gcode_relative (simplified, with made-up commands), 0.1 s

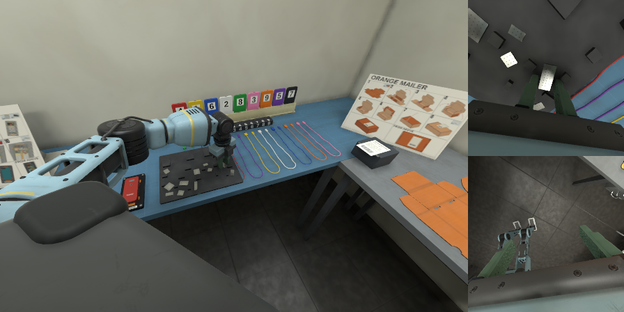R 335 -384 1141, 0 0 -100, 0 -100 0, 110. L 599 334 838, 0 0 -100, 97 -24 0, 28. Base. Head 29 43. Camera 153 40 1381, 64 35 -68, 48 -88 0

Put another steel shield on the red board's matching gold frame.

T2 G91 G1 X0.0 Y0.0 Z0.0 A0.0 B0.0 C0.0 S16.0
